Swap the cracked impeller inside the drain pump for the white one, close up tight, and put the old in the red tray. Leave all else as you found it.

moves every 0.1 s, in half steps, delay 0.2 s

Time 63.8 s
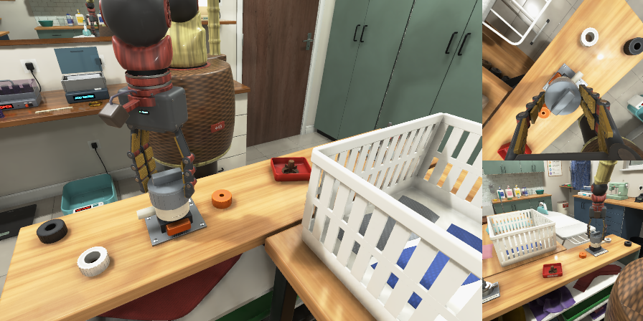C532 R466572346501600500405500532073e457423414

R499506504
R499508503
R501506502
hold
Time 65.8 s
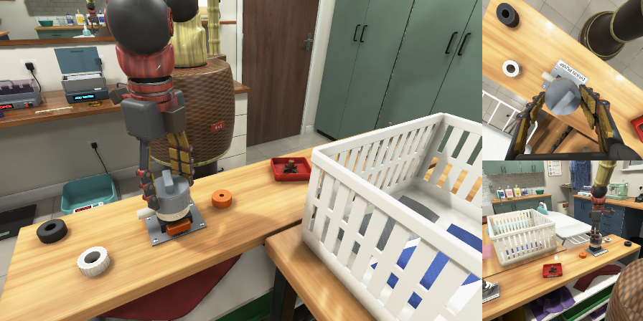C532 R465575346500600500552501585073e458425412

R501506502500608500500
R501506502500608500500
R501506502501608502500
R501506502501608502500
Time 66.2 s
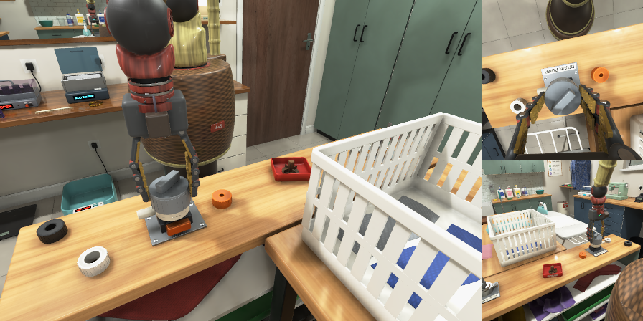C532 R466575347500600500597500522073e458425412

R501506502501608502500
R501506502499608503500
R500506500499608503500
R500506500501608502500
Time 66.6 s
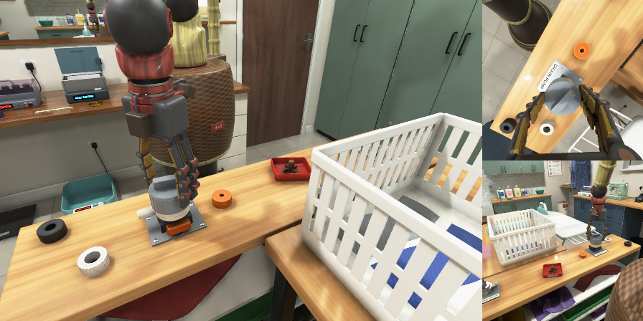C532 R466575347500600500585500447073e458425412

R500506500501608502500
R500506500501608502500
R500506500501608502500
R498506501501608502500
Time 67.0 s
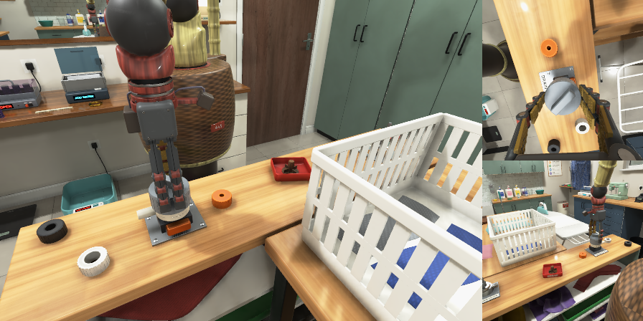C532 R466575347500600500522500402073e458425412

R499506503500608500500
R499506503500608500500
R499506503500606500500
R499506503500590500500
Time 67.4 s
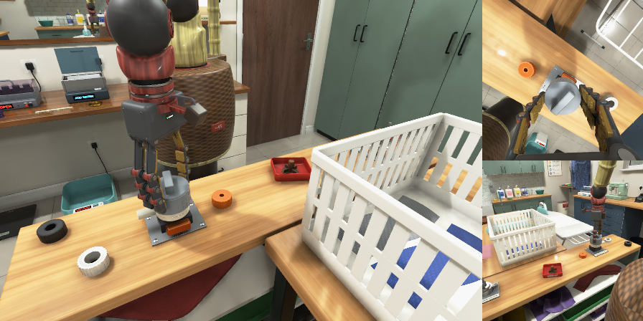C532 R466575346500600500455500411073e458425412

R499506503500566500500
R499506503500536500500
R499506503500514500500
hold
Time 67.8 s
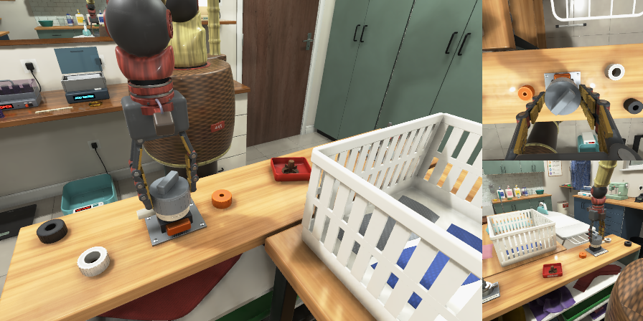C532 R466575346500600500409500458073e458425412

hold
R499506503500500500515
hold
hold
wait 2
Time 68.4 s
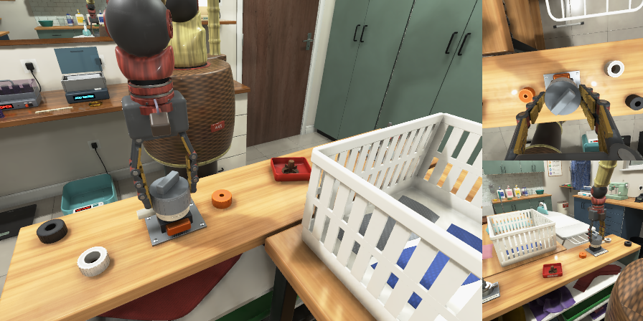C532 R466575346500600500408500460073e458425412

hold
R500494506
hold
R501496504500496500500
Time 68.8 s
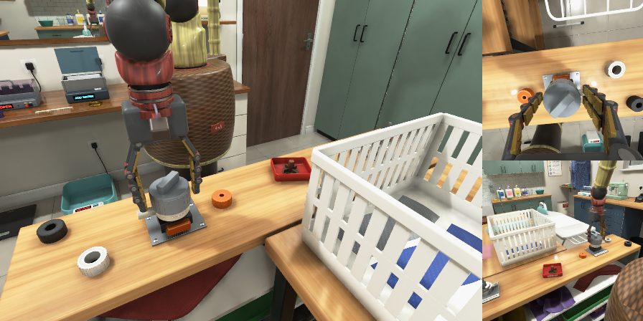C532 R466577346501600500408501461088e458426411

R501496502500476500500
R501496502500450500500
R499496503500422500500
R499496503500402500500
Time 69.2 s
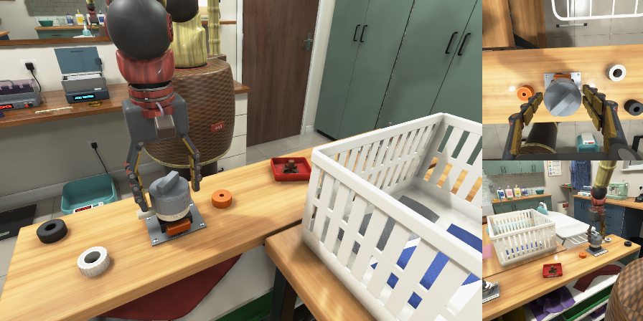C532 R466576346500600500414500450088e458426412

R499496504500394500500
R501496504499392498500
R501496504501392497500
R499496503500390500500
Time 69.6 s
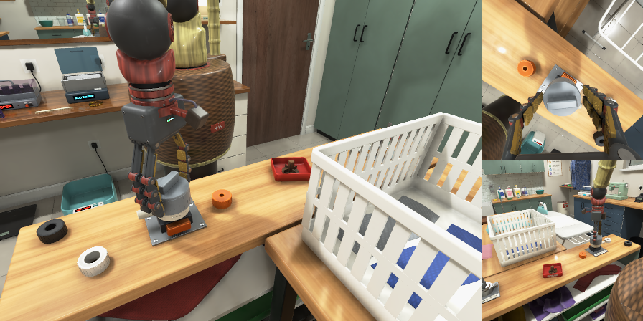C532 R466576346500600500468500405088e458426412

R499496503500390500500
R499496504500392500500
R499494503500392500500
R499494503500392500500
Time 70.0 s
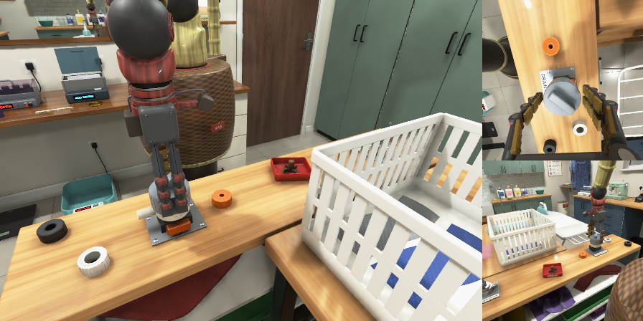C532 R466576346500600501546501411088e458426412

R501496502499392498500
R501496504499390498500
R499496503500390500500
R499496503500392500500
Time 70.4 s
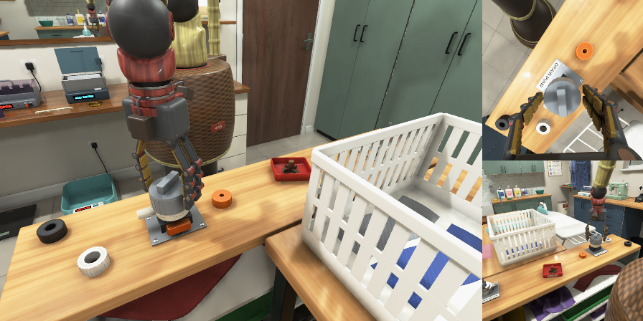C532 R466576346500600500596500471088e458425412

R501496502500392500500
R501496502500392500500
R501494502500390500500
R499494504499394498500
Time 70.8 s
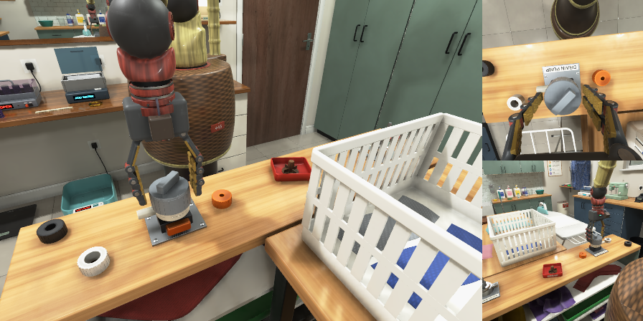C532 R466576346499600500587501549088e458425412

R499496504499412498500
R499496503500434500500
R501496502500464500500
R501496502500488500500
